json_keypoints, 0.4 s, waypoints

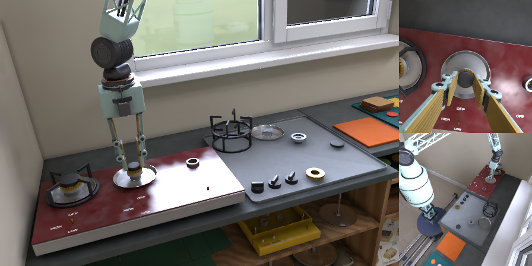R 692 -553 887, 0 0 -100, -100 1 0, 37. Base. Camera 749 416 1409, -25 -87 -43, -95 31 -7
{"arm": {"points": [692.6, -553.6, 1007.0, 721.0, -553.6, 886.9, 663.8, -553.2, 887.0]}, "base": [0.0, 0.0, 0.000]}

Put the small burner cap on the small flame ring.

{"arm": {"points": [692.4, -553.1, 1006.0, 727.9, -553.3, 886.0, 656.4, -552.8, 886.1]}, "base": [0.1, 0.0, 0.000]}
